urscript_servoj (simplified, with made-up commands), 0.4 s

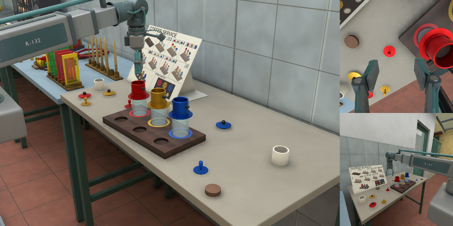R joints -5 97 67 67 0 -97 42, 637 55 171, 0 -1 -100, -60 -80 1, 58. Torso joints 637. Base. Camera -68 -1116 585, 54 74 -41, 81 -59 -2
servoj([-0.0959, 1.6914, 0.067, 0.067, -0.0065, -1.6968, 0.7346])
rq_move(101)
set_torso([0.637])
set_base([0.000, 0.000, 0.0000])

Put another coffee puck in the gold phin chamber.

servoj([-0.2137, 1.5834, 0.101, 0.101, -0.0023, -1.5920, 0.7253])
